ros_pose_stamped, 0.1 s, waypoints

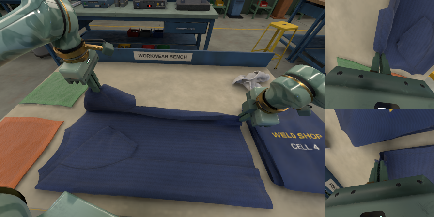R 552 -158 892, 32 9 -94, -91 -24 -33, 4. L 436 347 988, 15 6 -99, -96 -24 -16, 4. Base. Head 19 49. Camera 183 25 1270, 63 21 -75, 32 -95 0
right_pose: {position: {x: 0.5525, y: -0.1580, z: 0.8922}, orientation: {x: -0.782, y: 0.601, z: -0.099, w: 0.136}}
right_gripper: {position: 0.0038}
left_pose: {position: {x: 0.4361, y: 0.3469, z: 0.9883}, orientation: {x: -0.788, y: 0.611, z: -0.043, w: 0.070}}
left_gripper: {position: 0.0044}
base: {forward: 0.0000, left: 0.0000, turn_left: 0.000}
head: {pan: 0.328, tilt: 0.849}

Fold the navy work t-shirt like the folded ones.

right_pose: {position: {x: 0.5533, y: -0.1582, z: 0.8920}, orientation: {x: -0.782, y: 0.601, z: -0.099, w: 0.135}}
right_gripper: {position: 0.0000}
left_pose: {position: {x: 0.4367, y: 0.3470, z: 0.9881}, orientation: {x: -0.788, y: 0.611, z: -0.043, w: 0.070}}
left_gripper: {position: 0.0058}
base: {forward: -0.0006, left: -0.0007, turn_left: 0.001}
head: {pan: 0.333, tilt: 0.844}
